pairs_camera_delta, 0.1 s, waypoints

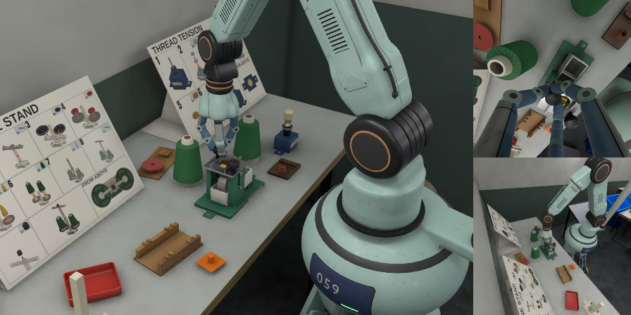R -43 -23 1345, -3 86 52, 86 29 -42, 19, tips 0 -14 145, 15 -2 145, -11 20 145. Base. Camera 808, 3 -85 -52

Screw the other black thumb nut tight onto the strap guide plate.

position x=-2 y=+0 z=-3 rotation rx=-0.4 ry=+6.0 rz=+3.1 grip=-14 thumb thumb_x=+1 thumb_y=+12 thumb_z=-7 index index_x=-25 index_y=+9 index_z=-10 middle middle_x=+6 middle_y=-30 middle_z=-10 | base forward=+0 left=+0 turn_left=+0.0
